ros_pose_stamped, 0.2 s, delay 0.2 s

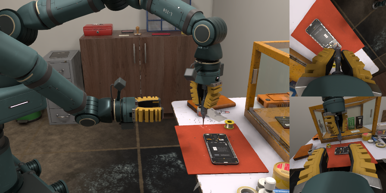R 564 322 123, 70 72 0, 72 -70 -1, 46. L 661 413 139, 0 0 -100, -99 13 0, 9. Camera 1009 -212 447, -63 68 -38, 74 67 -2
right_pose: {position: {x: 0.5641, y: 0.3217, z: 0.1235}, orientation: {x: -0.654, y: -0.272, z: -0.649, w: 0.277}}
right_gripper: {position: 0.0459}
left_pose: {position: {x: 0.6606, y: 0.4127, z: 0.1388}, orientation: {x: 0.659, y: -0.752, z: 0.001, w: 0.001}}
left_gripper: {position: 0.0086}

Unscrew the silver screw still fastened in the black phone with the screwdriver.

right_pose: {position: {x: 0.5608, y: 0.3181, z: 0.1231}, orientation: {x: -0.653, y: -0.272, z: -0.650, w: 0.277}}
right_gripper: {position: 0.0446}
left_pose: {position: {x: 0.6731, y: 0.4212, z: 0.1011}, orientation: {x: 0.274, y: -0.962, z: 0.001, w: 0.001}}
left_gripper: {position: 0.0032}
